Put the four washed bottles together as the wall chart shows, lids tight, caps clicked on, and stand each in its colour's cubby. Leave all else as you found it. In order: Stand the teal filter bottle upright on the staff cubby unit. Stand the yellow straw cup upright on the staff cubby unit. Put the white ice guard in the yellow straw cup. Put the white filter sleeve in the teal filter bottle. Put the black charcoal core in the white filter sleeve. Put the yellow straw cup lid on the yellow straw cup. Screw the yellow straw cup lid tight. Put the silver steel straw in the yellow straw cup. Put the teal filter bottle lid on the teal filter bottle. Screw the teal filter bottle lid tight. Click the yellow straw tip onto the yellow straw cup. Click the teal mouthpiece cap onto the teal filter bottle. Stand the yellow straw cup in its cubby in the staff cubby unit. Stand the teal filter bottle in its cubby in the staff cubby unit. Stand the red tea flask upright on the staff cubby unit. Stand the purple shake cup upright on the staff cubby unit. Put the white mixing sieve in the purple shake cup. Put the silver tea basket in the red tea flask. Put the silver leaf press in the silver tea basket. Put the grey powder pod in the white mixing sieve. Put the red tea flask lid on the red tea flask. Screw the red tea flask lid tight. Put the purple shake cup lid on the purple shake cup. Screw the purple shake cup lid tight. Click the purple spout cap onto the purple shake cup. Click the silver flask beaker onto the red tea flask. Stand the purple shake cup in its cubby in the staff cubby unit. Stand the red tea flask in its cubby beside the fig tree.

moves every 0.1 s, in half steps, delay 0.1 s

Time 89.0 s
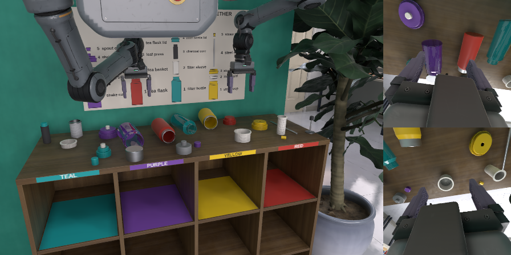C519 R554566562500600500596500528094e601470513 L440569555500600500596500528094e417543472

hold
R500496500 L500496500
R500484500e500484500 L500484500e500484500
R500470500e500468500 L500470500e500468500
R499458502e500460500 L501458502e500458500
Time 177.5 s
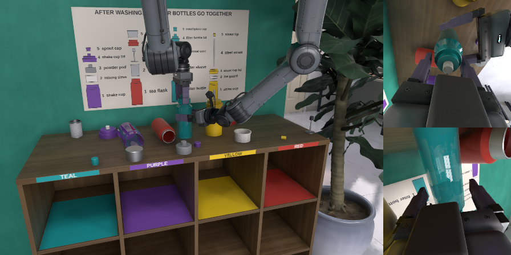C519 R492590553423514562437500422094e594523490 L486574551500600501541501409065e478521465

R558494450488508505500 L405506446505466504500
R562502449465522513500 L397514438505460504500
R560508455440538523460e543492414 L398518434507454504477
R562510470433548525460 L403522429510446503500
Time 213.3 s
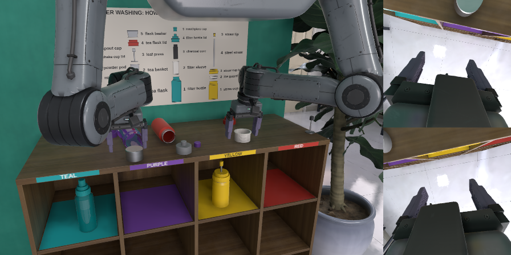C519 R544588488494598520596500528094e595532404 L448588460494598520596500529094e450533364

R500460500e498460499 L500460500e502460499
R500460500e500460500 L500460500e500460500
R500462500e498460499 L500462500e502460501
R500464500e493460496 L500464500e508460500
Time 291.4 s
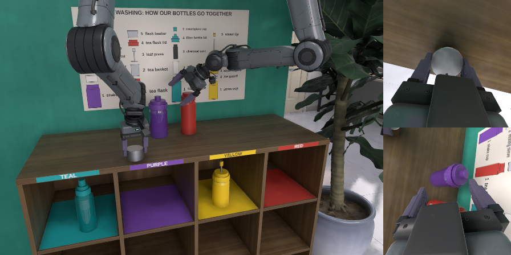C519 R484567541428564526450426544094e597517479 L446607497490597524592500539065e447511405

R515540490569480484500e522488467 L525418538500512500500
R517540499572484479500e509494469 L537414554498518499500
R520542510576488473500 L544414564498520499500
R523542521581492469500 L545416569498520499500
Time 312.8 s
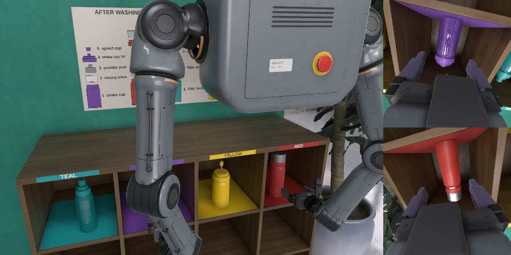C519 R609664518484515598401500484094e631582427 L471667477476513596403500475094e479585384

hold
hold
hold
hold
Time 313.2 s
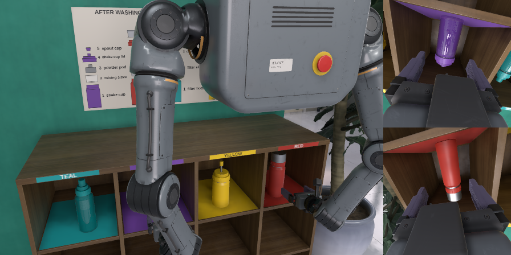C519 R609664518484515598401500484094e631582427 L471667478476513596403500475094e479585384

done
